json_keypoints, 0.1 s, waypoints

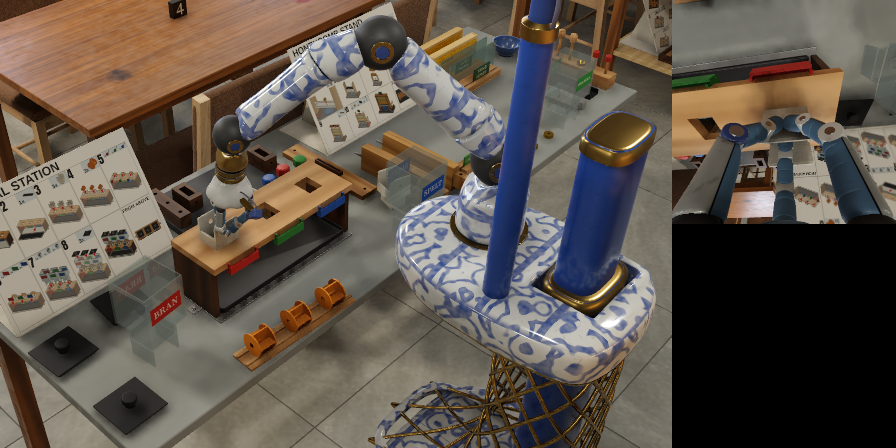R 467 352 197, 17 -2 -99, 61 79 8, 5, tips 0 -9 146, 9 3 145, -11 9 148. Base. Camera -658 1276 1342, 52 -59 -62, -74 -67 1
{"arm": {"points": [447.3, 354.7, 315.0, 459.7, 341.7, 195.6, 475.2, 361.7, 197.8], "thumb": [0.0, -8.9, 146.1], "index": [8.5, 2.7, 145.5], "middle": [-11.4, 8.6, 147.7]}, "base": [0.0, 0.0, 0.000]}

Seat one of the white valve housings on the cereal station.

{"arm": {"points": [447.6, 354.4, 315.5, 453.2, 332.7, 195.2, 482.4, 370.2, 199.3], "thumb": [0.0, -21.9, 146.8], "index": [19.9, 10.9, 146.6], "middle": [-21.5, 12.7, 146.5]}, "base": [0.1, 0.4, 0.000]}
